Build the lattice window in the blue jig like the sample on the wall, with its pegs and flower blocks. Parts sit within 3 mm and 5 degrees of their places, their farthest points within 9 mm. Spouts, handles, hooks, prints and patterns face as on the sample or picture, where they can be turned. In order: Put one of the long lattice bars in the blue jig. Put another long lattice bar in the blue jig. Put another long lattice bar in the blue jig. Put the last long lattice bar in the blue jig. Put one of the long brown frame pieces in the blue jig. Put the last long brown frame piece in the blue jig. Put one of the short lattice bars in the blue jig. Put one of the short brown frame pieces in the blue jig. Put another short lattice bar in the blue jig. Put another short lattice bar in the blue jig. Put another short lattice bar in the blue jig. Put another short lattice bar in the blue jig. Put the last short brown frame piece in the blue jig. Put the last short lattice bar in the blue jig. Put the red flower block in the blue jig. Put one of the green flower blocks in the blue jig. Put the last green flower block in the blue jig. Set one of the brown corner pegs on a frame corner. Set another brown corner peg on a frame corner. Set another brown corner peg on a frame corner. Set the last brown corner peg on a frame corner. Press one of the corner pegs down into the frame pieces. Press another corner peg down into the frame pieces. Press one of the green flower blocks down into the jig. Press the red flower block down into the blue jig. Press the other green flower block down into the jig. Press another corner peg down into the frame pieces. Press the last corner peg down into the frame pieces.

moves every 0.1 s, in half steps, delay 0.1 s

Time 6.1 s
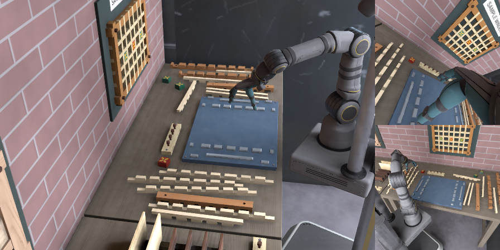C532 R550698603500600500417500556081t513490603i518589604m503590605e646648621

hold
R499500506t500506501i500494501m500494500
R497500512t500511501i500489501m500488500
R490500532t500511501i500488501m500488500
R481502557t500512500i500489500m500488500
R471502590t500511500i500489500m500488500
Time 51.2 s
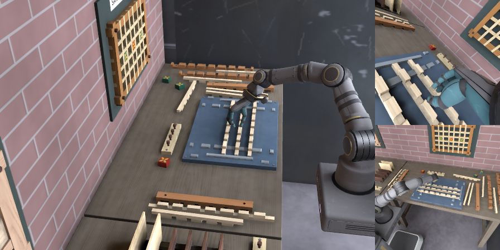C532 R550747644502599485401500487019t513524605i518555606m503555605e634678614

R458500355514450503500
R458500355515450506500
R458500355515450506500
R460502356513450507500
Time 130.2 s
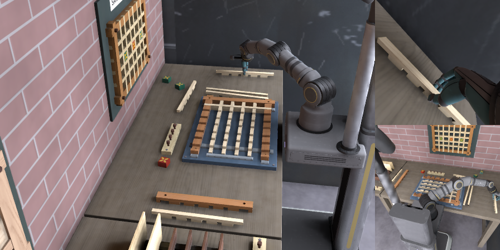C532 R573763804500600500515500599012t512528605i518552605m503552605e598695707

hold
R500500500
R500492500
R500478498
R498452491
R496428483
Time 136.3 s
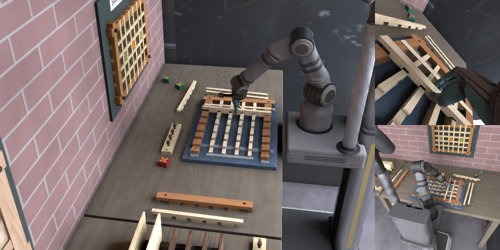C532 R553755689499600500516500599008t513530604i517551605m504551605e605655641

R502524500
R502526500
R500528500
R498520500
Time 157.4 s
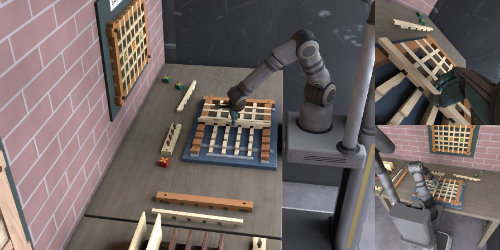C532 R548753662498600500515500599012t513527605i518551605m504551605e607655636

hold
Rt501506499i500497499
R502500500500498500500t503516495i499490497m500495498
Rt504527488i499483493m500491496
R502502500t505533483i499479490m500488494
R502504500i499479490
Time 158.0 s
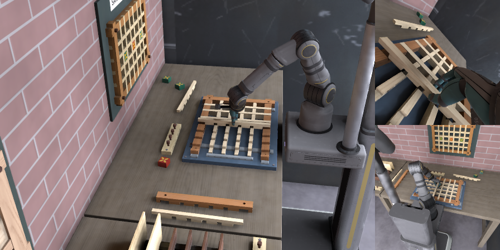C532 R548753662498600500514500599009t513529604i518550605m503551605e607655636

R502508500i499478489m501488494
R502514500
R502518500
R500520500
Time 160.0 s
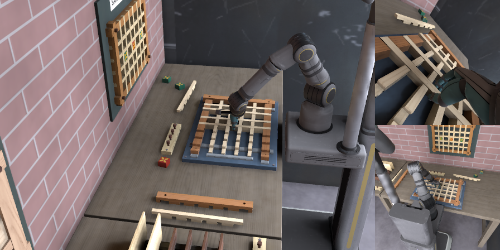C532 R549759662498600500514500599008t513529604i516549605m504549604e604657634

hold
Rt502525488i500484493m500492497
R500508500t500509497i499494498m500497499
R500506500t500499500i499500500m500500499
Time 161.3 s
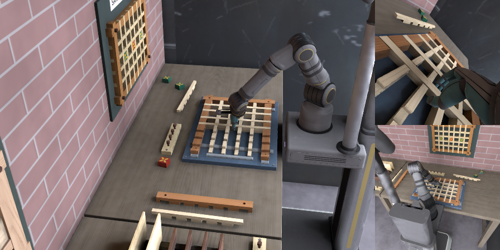C532 R549759662498600500514500599020t513522604i517555605m504555604e605657634

R496448507500496500500
R486452521500488500500
R476468539500480500500
R461484562500468500500
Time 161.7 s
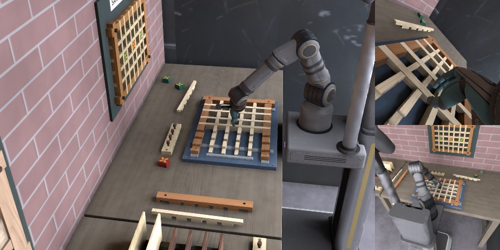C532 R548752663498600500511500599021t512522604i517556605m503556605e608654638

R451494580500460500500
R444498591500454498500
R441500596500450498500
R440500598502450500500
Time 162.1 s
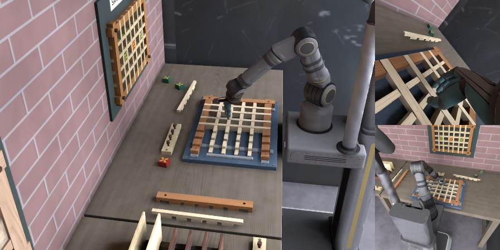C532 R541750673498600499493500600021t512522604i517556605m503556605e607654640

R440500600502450500500
R440500600502450500500
R438500600500448500500
R438502600500448500500
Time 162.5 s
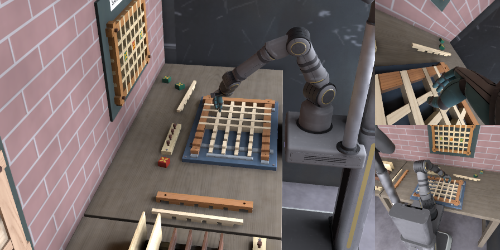C532 R530750690500600500463500593021t512522604i517556605m503556605e600656647

R438502600500448502500
R438502600500448502500
R438500600501450502500
R437500602501450502500
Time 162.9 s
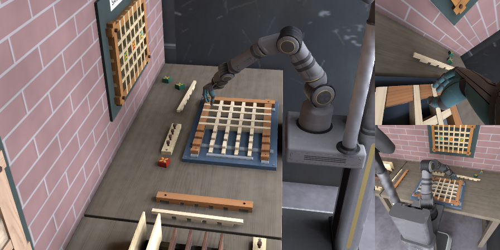C532 R521751703500600499442501581021t512522604i517556605m503556605e596659655

R437500602501450502500
R437500602500448502500
R438504600500448502500
R438514600500448502500
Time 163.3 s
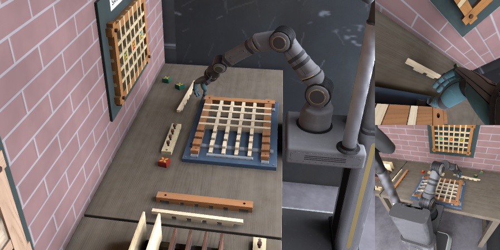C532 R510751721501600500419501559021t512522604i517556605m503556605e593667679

R438526598500450502500
R445530593499456504500
R453530581499462504500
R468522560499472504500
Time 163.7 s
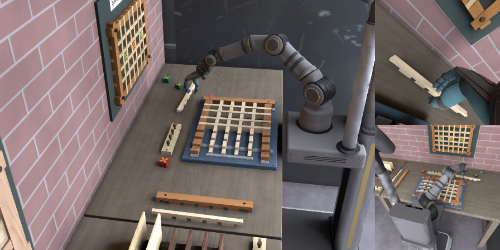C532 R500754735501600500407501536021t512522604i517556605m503556605e591685696

R482514539500482502500
R491508520
hold
R498502501
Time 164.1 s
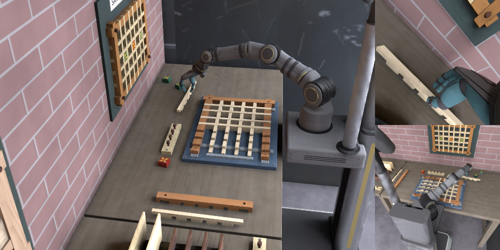C532 R497756742500600500404500526021t512522604i517556605m503556605e589694699

hold
hold
R498512500
R497522497500498500500
R497532497
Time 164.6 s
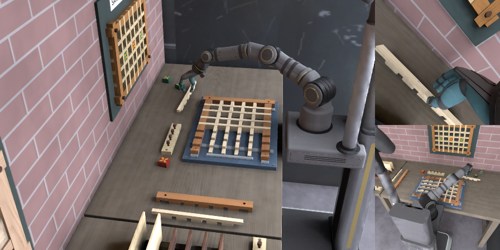C532 R497757742500600500403500526021t512522604i517556605m503556605e589694699

R499536498t500503500i500498500m500497500
R500532500t500505500i500496500m500495500
R500522500t500505500i500496500m500495500
R500512500t500505500i500496500m500495500
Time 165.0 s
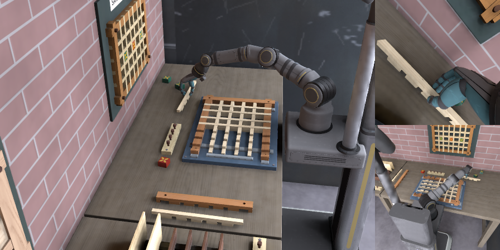C532 R496762742500600500403500525016t512525605i517554605m503553605e588697699

Rt500505500i500495500
Rt500499500m500500499
Rt500503499i500499500m500498499
hold
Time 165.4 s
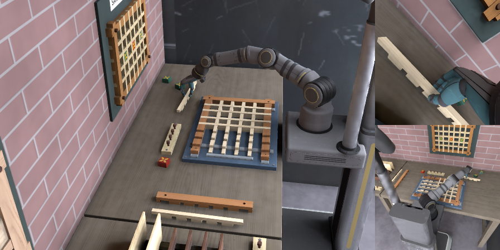C532 R496763741500600500403500525012t512526605i518551606m503551605e588697699

hold
R500492500
R500480500
R500452500
R500428500
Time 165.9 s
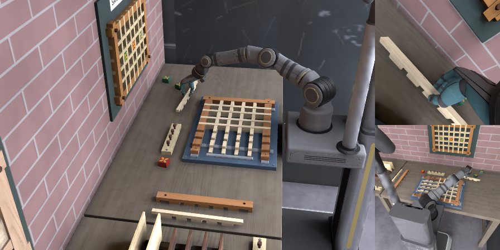C532 R496762741500600500403500525012t512526605i518551606m503551605e588697699

R500416498
R503420495498498500500
R508442484498492500500
R516464471500484500500
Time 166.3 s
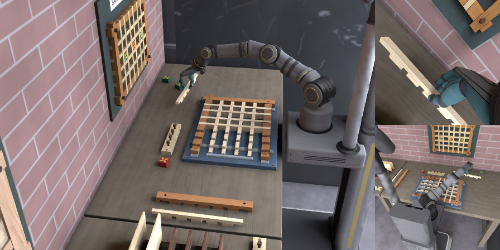C532 R496751741500600500403500525012t512526605i518551606m503551606e589692698

R525484451500474500500
R534494432500466500500
R542498416500458500500
R549500403500452500500e564452514
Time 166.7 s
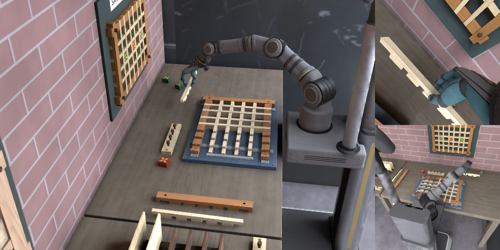C532 R501746733500600500401500511012t512526605i518551606m503551606e596682699

R553500398500450500500
R554500394498448500500
R554500392498446500500
R554500392498446500500
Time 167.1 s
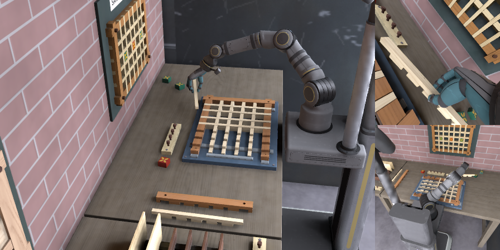C532 R509746718500600500401500484012t512526605i518551606m503551606e606676701

R554500392500446500500
R554500392498446500500
R554500392498446500500
R554500394498446500500
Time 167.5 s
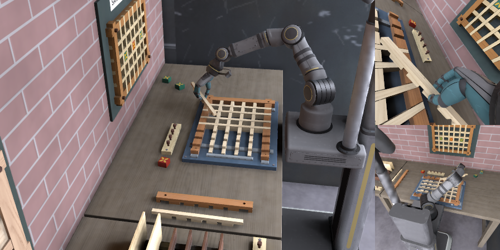C532 R518746701500600500410500457012t512526605i518551606m503551606e613673701

R554500394500446500500
R554500394500446500500
R554500394500446500500
R554500394498446500500
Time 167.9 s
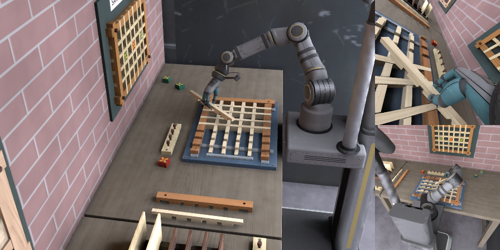C532 R526746684499600500426500432012t512526605i518551606m503551606e617671701

R554500394498446500500
R554500394499446498500
R554500394500446500500
R554500394500448500500
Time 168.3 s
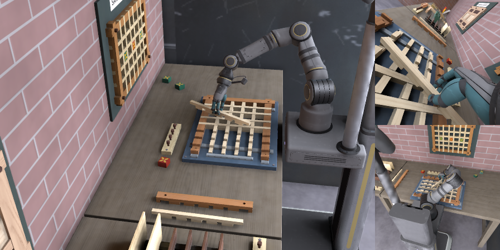C532 R535746667500600500449500414012t512526605i518551606m503551606e618670701

R550500401500450500500
R546504408498456500500
R537512427498464500500
R529522441498472500500
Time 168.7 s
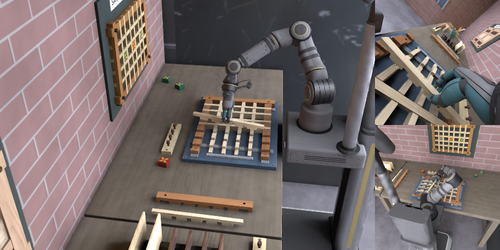C532 R543746652499600500473500404012t512526605i518551606m503551606e616670701

R520524462500480498500
R512522478
R504514491500494500500
hold
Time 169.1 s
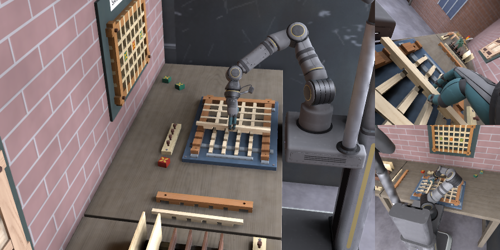C532 R546749646500600500484500401012t512526605i518551606m503551606e613671701

hold
hold
hold
R500502500500498500500
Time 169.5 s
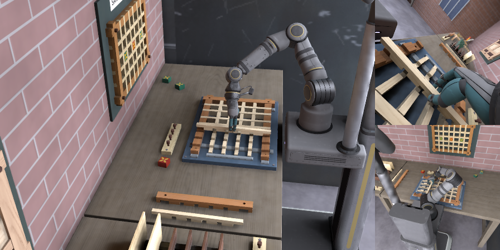C532 R546750646500600500485500401012t512526605i518551606m503551606e613672701

R502504500500496500500
hold
R502506500500494500500
R502506500
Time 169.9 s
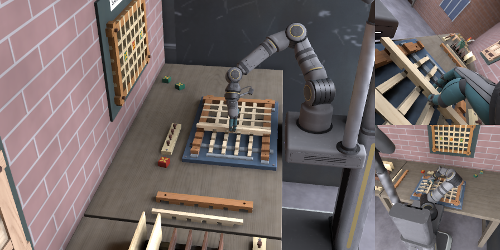C532 R546750646500600500486500401012t512526605i518551606m503551606e613672701

R500508500
R500510500
R500514500
R500514500
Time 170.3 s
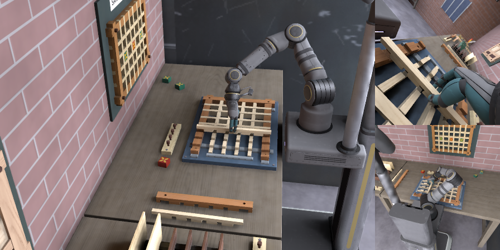C532 R547751646500600500488500401012t512526605i518551606m503551606e612673701

hold
R500506500
hold
hold
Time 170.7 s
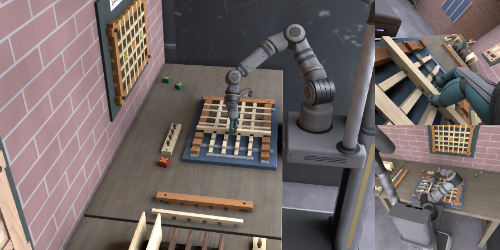C532 R547753646500600500488500401012t512527605i518551606m503551605e611673701

hold
R498502501t501506499i500497499m500497499
R498500501502500500500t502516495i500490496m501494497
Rt503527488i499483492m501490495
R498502501t504533483i499479490m501487494
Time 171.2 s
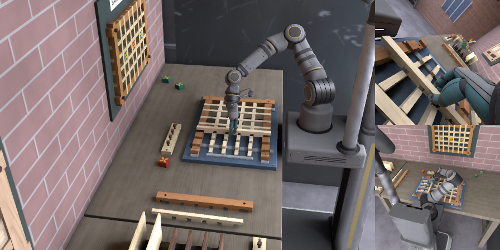C532 R547753646500600500488500401010t513528605i518550605m503550605e611673701

R498506501
R498510501i500479490
R498514501
R498518501
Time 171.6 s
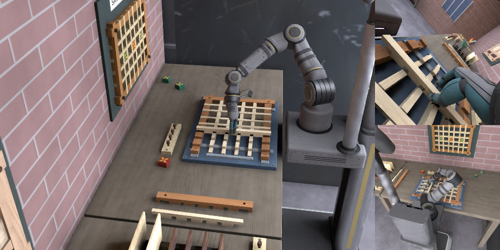C532 R546754646499600500488500401008t513529604i516550605m504550605e611674701

R500520502
R500520500
R500522500
R500522500
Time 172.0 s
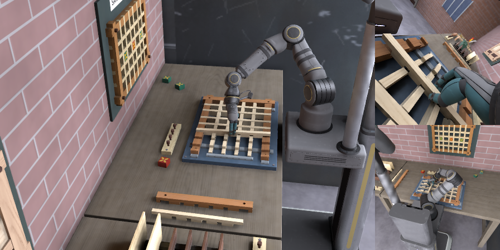C532 R546756646499600500488500401008t513529604i516550605m504550605e610674702

R498522501
R500520500
R500518500
R502518500
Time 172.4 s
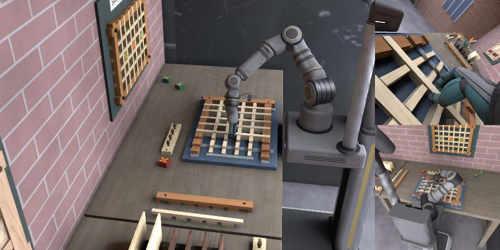C532 R546758646499600500488500401008t513529604i516550605m504550605e609675702

R502516500
hold
R500514500
R496512501
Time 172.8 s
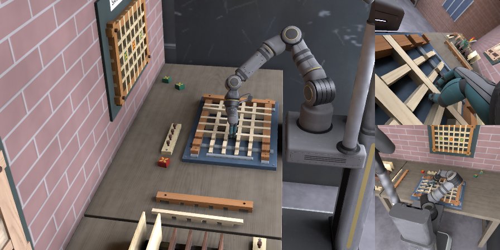C532 R546759646499600500488500401008t513529604i516550605m504550605e609676702

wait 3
R498508501t502525489i500484493m500491495
R498506501t500509497i500495498m500497498
Rt500499500i500501500m500501500
R498504501t500499500i501501500
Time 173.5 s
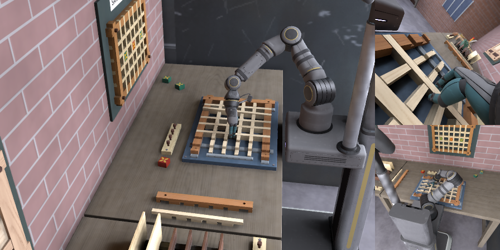C532 R546760646499600500488500401009t513528604i515550605m504550604e608676702

Rt500498500i501502500m500502500
Rt500498500i500502500m500502500
Rt500495500i500504500m500504500
R500498500t500496500i501505500m500504500
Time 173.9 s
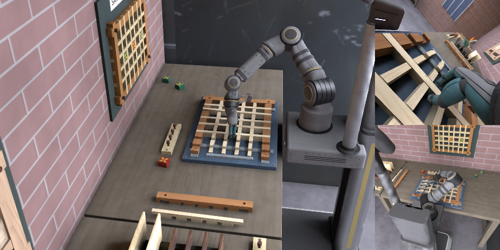C532 R546760646499600501488500401016t513525604i516553605m504553605e608676702

R500492500t500498500i501503500
R500484500i501501500
R500468500
R500454500t500497500i501503500m499503500
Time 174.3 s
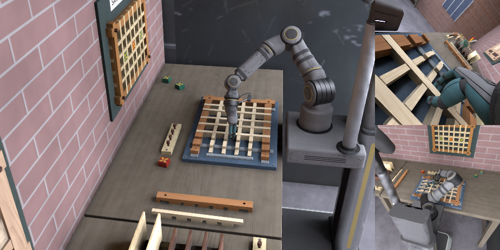C532 R546758646499600500488500401021t513523604i517556605m504556605e609675702

R500452500t500492500i501508500m499508500
R500460500
R498474500
hold
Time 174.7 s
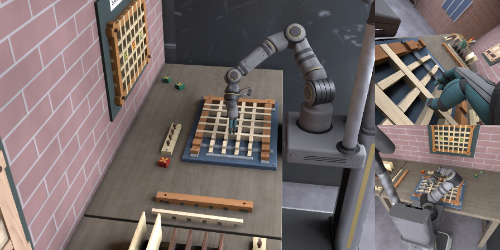C532 R546751646499600501488500401035t513516604i518564605m503563605e612672701

R500496500
hold
hold
B500501500
B500509500
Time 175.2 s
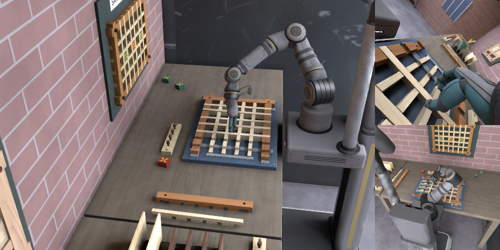C532 R546750646499600500488500401037t513515604i518564605m503564605e612672700

B500524501
B500540501
B499550501
B499552501
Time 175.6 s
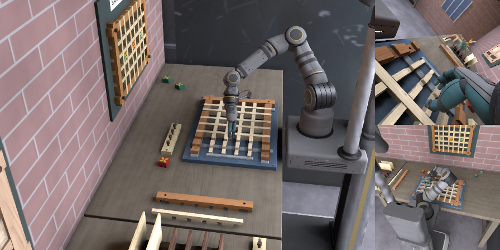C532 R544750634499600500488500401037t513515604i518564605m503564605e610672692

B499547501
B500536501
B500520501
hold
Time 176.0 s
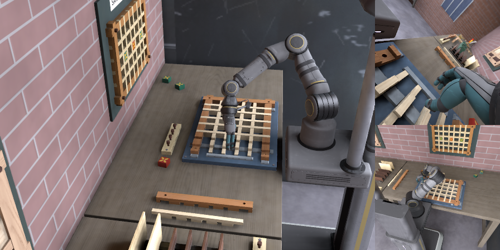C532 R541750614499600501489501401037t513515604i518564605m503564605e607672670

hold
hold
hold
hold
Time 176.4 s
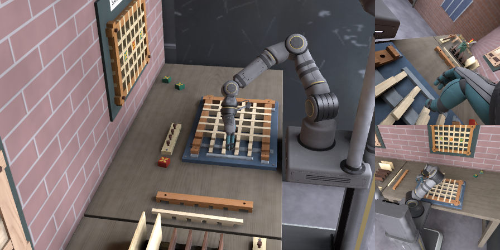C532 R541750615499600501489500401037t513515604i518564605m503564605e607672670

R497500495
R495500488
R486502466
R475502442500502500500
R464502415
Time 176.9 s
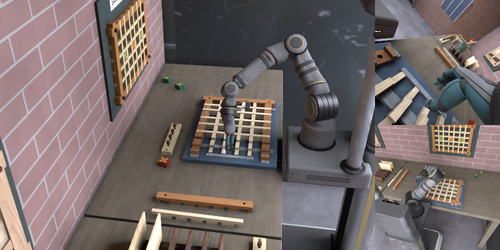C532 R540750612499600500489500401037t513515604i518564605m503564605e604672669

R455500394
R449500382500502500500
R447500375500504500500
R447502373
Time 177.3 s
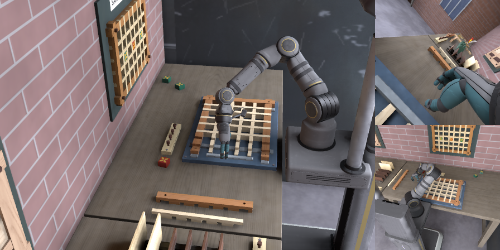C532 R534750599500600501488501401037t513515604i518564605m503564605e595672663

R448502371498504501500
R448504371498504501500
R446506371
R446518373500504500500
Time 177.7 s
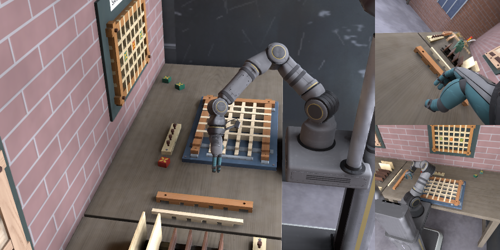C532 R525750576500600500486500401037t513515604i518564605m503564605e580675647

R447530375
R454534387
R461532403500502502500
R472522431
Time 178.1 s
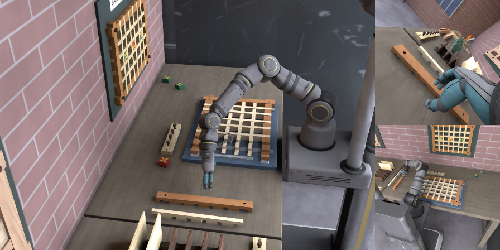C532 R517754557501600501484501401037t513515604i518564605m503564605e571682632

R482512456
R491506479
hold
hold
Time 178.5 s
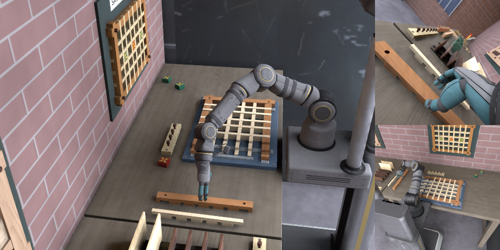C532 R515756549500600500484500401037t513515604i518564605m503564605e569684627

hold
hold
R500512502500502500500
R500522502
R500534502
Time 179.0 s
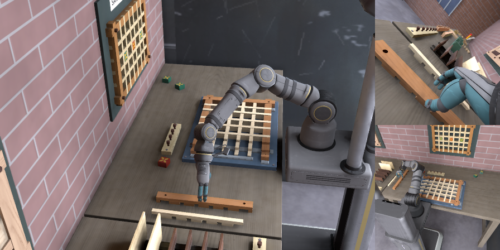C532 R514757549500600500483500401037t513515604i518564605m503564605e569685627

R500536502t500503500i500498500m500498500
R500532502t500506500i500496500m500496500
R500522500m500496500
Rt500505500i500496500m500496500
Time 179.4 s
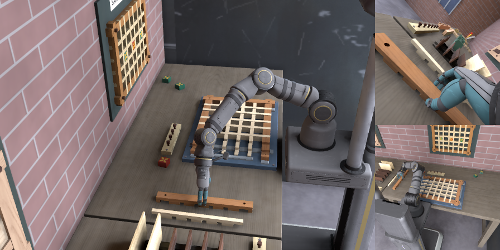C532 R514763549500600500483500402030t513519605i518561605m503561605e568687627

Rt500499500i500497500m501500500
Rt500500499i500501500
Rt500504499i499500500m500499500
hold
Ri500499500
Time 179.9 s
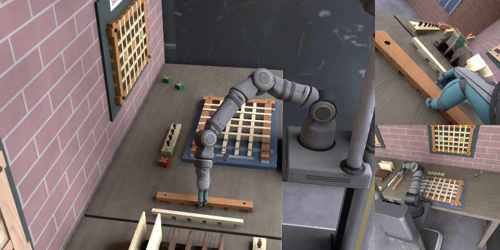C532 R514763549500600500483500401029t513520604i517561605m503561605e567688627

R500498502
R500490502
R500478502i500498500
R500452500
R501428502
